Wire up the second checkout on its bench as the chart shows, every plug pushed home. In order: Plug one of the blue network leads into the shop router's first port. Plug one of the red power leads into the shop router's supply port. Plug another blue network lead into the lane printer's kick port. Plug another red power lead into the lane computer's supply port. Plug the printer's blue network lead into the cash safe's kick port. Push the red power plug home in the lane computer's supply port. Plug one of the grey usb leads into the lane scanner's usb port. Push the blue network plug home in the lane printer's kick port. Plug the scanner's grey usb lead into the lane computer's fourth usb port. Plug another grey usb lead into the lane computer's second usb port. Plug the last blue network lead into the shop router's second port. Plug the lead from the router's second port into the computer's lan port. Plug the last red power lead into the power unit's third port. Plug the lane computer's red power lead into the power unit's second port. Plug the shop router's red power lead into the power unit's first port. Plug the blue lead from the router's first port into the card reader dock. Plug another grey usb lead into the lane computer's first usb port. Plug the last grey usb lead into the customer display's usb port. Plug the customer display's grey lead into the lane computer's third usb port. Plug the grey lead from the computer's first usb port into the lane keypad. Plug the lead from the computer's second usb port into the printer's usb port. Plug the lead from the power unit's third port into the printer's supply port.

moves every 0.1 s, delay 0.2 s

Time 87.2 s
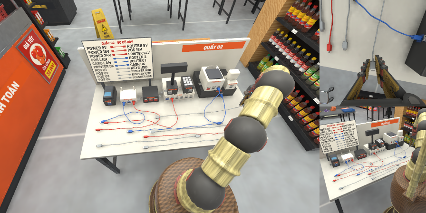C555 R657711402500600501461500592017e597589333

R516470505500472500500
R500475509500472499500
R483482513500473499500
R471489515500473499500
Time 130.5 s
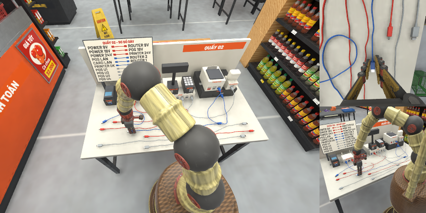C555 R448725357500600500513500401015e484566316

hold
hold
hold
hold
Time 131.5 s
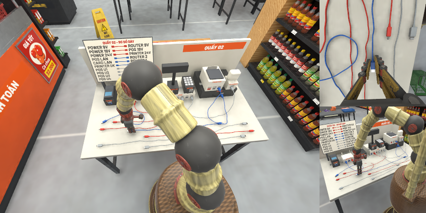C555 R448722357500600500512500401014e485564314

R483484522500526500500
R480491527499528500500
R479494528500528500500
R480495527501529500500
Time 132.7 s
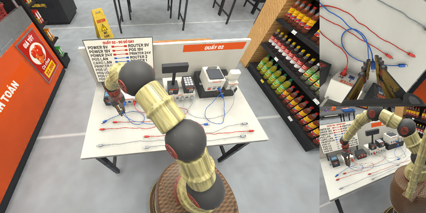C555 R427709387500600500415500447014e479572324

R521508518501523501500
R515512517501515500500
R510515516500507500500
R504513513500503500500
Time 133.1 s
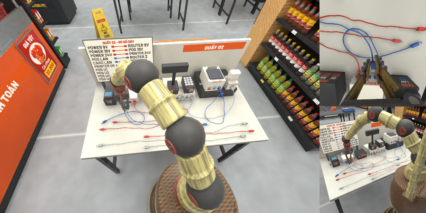C555 R434712397500600500401500484014e482575330

R502509509
R502503504
hold
hold
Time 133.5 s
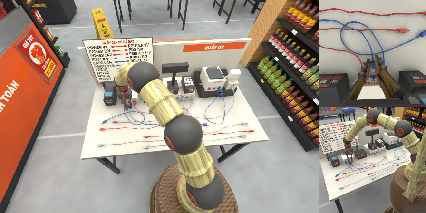C555 R437718402500600500400500491014e483581334

hold
hold
hold
hold
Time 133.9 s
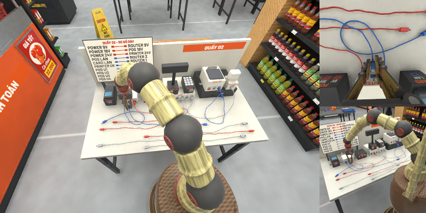C555 R437718403500600500400500491014e483582335

hold
R500500506
R499502512
R499501511
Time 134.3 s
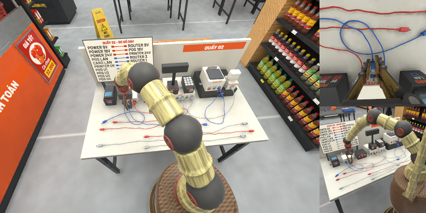C555 R437718403500600500400500491014e483582335

R499499508
R500497505
R501497505
R501498507
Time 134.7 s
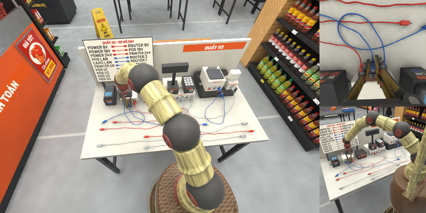C555 R436719408500600500400500491014e482585337

R500498510
R500497512
R500497512
R500498512
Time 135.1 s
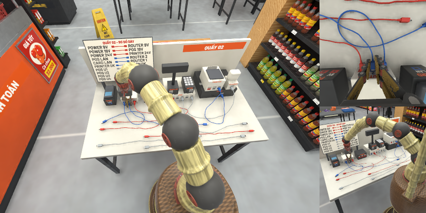C555 R436719411500600499400500491014e482587339

hold
R501497504
R501497500
R501497498
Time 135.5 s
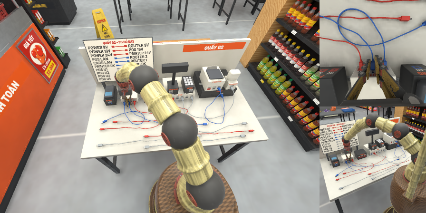C555 R435719413500600498400500490014e482589342

R502497498
R502497498
hold
hold
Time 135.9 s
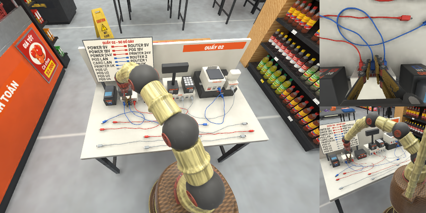C555 R436720411500600500400500490014e482587339

R502497498500500500510
R502497499
hold
hold
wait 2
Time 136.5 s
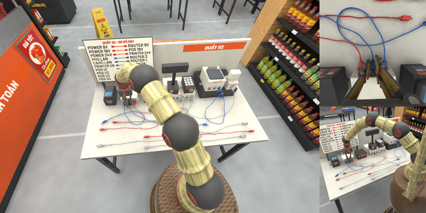C555 R436719411500600500401500490015e482587339

hold
hold
hold
R501498499
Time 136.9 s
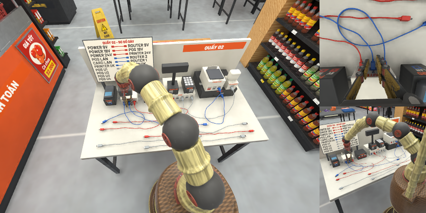C555 R436719411500600500400500490024e482587339

hold
R501497498
R502493494
R504487489500501500526
R510479481500503500500
R520475474500505500500
R537480474500511500500
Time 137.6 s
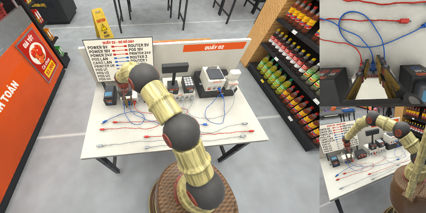C555 R436717408500600500400500491024e483584337

R553489479500517500500
R561497483499519500500
R562499486499519500500
R562500486499519499500
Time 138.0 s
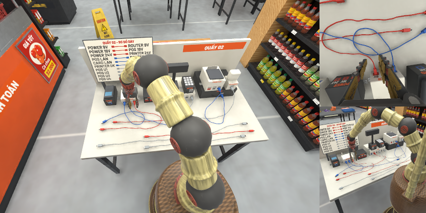C555 R451710399500600501400500507043e492570331

R562499486499519499500
R562499485500520499500
R562499486500520499500
R562500486499519499500
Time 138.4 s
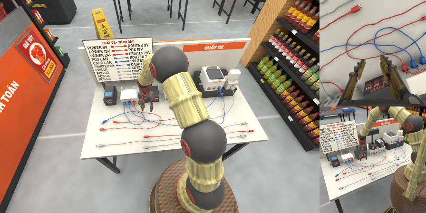C555 R476710393499600500406499534050e504562327

R562500487499519500500
R562500486500519500500
R562500486500519499500
R562500486500520499500
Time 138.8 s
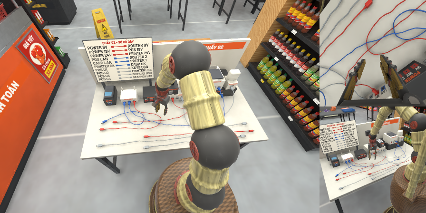C555 R502711387499600500420499560050e518557325

R562500486499520499500
R562499486499519499500
R562500486499519498500
R561500486500519498500
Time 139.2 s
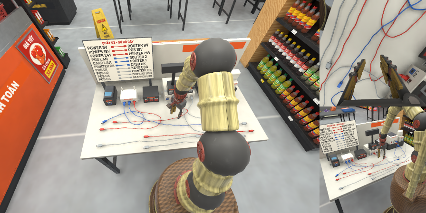C555 R528711381499600501441499581050e531555322

R561500486500519499500
R559500486500519499500
R555500488500518499500
R546503490500515498500
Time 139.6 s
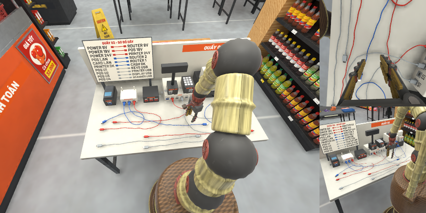C555 R554712375499600500466499594050e545554320

R536506492499511498500
R522509495499506499500
R511509497500502499500
R504505499
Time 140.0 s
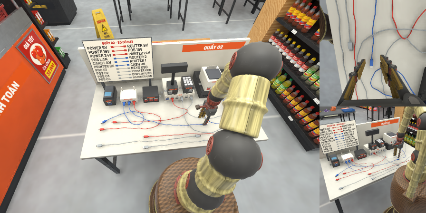C555 R574714371499600500489500599050e555555319

hold
hold
hold
hold
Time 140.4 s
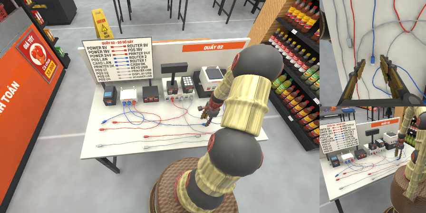C555 R577717370500600500490500600050e558557320

hold
R498499499
hold
hold
hold
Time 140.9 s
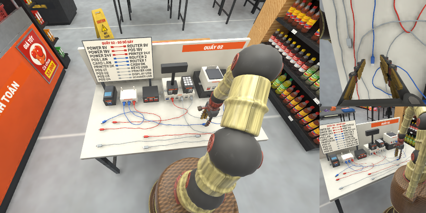C555 R577717370500600500490500600050e557557320

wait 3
R498504499500502500478
R497510499500504500500
R498515498500505500500
R499516498500504500500
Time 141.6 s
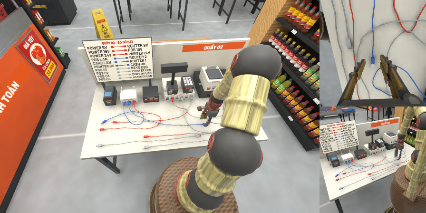C555 R577718370500600500492500600050e557558321

R499514498
R499509499
hold
R499500499
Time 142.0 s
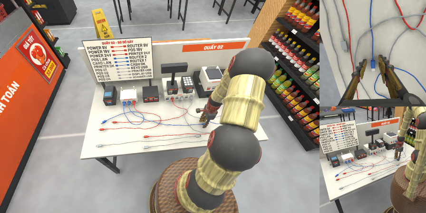C555 R576725370500600500497500600036e559563325

hold
R500498499500500500472
R500498499
hold
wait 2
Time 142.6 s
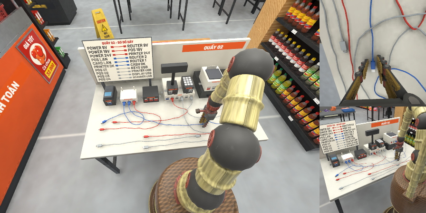C555 R576726370500600500497500600028e559564325

hold
hold
hold
hold
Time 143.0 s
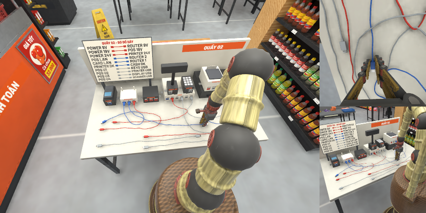C555 R576726370500600500497500600015e559564325

hold
hold
hold
R499490499
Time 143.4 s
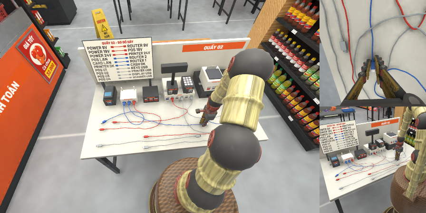C555 R576726370500600500497500600014e559564325

R499481500501499500500
R497470502501494500500
R493463505500487500500
R484461514499479500500
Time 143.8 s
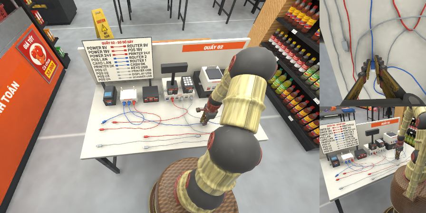C555 R576721370500600501495499600014e558561323

R474466521499473500500
R464475523500471500500
R456484519500471500500
R452491514500471500500
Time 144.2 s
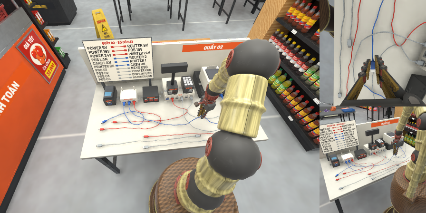C555 R568706377500600500463500593014e551553318

R450495511500471501500
R450499510500471501500
R451501512500471501500
R452504515500471501500
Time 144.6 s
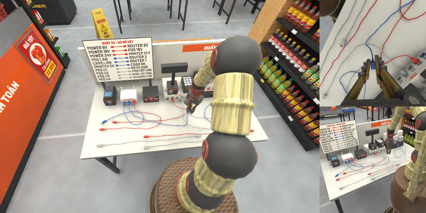C555 R548703384501600500427501569014e541551319

R454506519500471501500
R457509525501471501500
R462512530501471501500
R469516530500473501500
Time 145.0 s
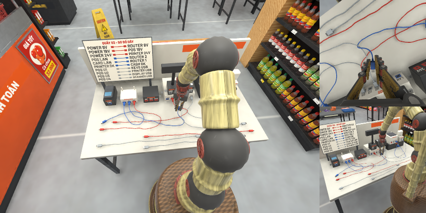C555 R528706392501600500405501532014e532555324

R476518529500476501500
R485518526501484501500
R491516521502492501500
R496513515
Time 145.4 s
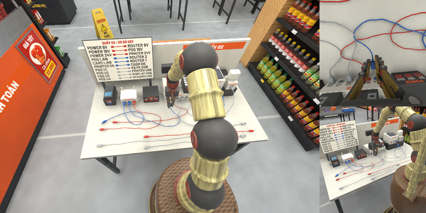C555 R516713404501600499400500494014e525564334

R498509509
R500505504
R500500501500500500500
hold
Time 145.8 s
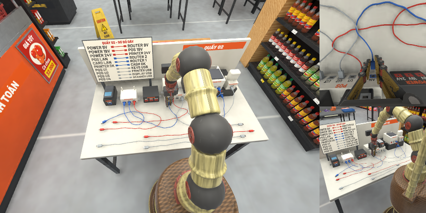C555 R514719410500600500400500490014e523571340

hold
hold
R500499499
hold
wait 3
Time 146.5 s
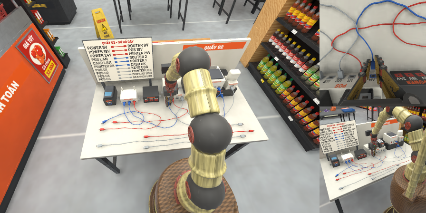C555 R514719411500600500400500490014e523571340

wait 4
R500500505
R499502511
R499502512
R499499509
R500497505501500500500
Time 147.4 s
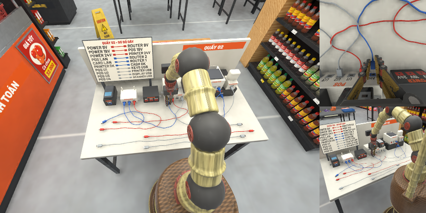C555 R513720414500600500400500490014e523573342

R500497505
R499498507
R499498510
R499497512
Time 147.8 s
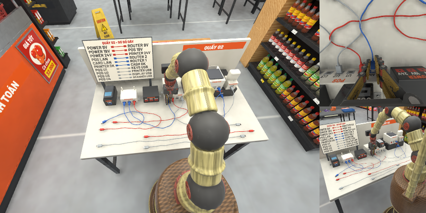C555 R513720417500600500400500490014e523575344

R499497511
R499497511
hold
R500498504
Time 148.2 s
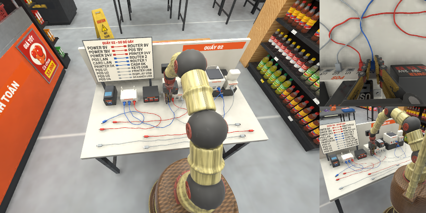C555 R513720420500600499400500490014e522577346

R500498500
R500498498
R501498497
hold
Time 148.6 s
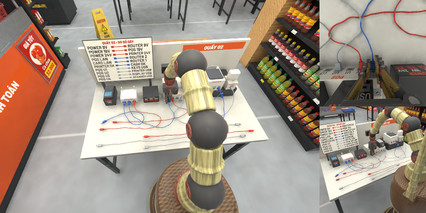C555 R513720419500600500400500490014e522577346

hold
R500498498500500500510
hold
hold
hold
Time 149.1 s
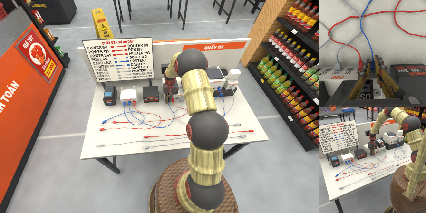C555 R513720419500600500401500490014e523576344

R500498499
R500498500
hold
hold
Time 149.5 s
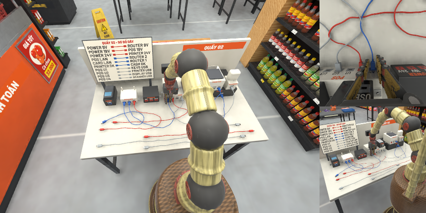C555 R513720419500600500401500490024e522576344

hold
R501493494
R501487488500500500526
R499480479500497500500
